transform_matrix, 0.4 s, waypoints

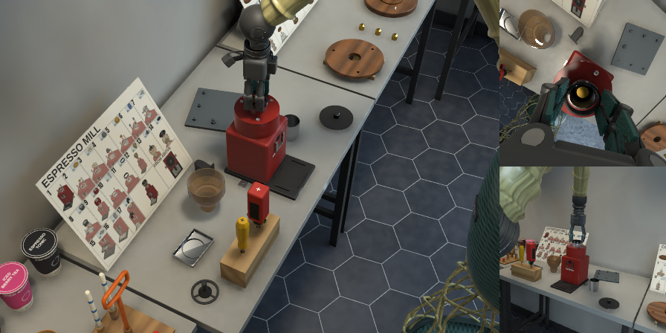R 745 -274 271, 1 -1 -100, 1 -100 1, 57. Base. Camera 485 972 1452, 14 -64 -75, -98 -21 0
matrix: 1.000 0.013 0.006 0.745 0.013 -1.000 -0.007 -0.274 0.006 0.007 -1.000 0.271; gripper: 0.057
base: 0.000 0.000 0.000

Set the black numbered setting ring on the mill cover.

matrix: 1.000 0.015 0.004 0.746 0.015 -1.000 -0.006 -0.274 0.004 0.006 -1.000 0.262; gripper: 0.051
